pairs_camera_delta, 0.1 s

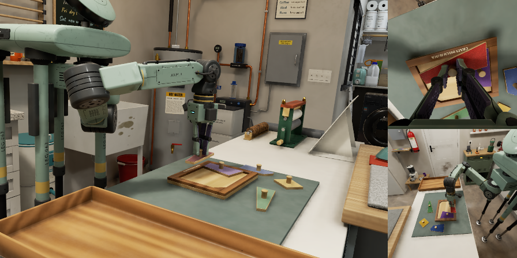R 18 63 1048, -7 98 20, 74 -8 67, 15. Base. Camera 360, 7 -98 -19

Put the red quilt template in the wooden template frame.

position x=-8 y=+18 z=-22 rotation rx=-1.0 ry=+10.2 rz=+2.4 grip=-14
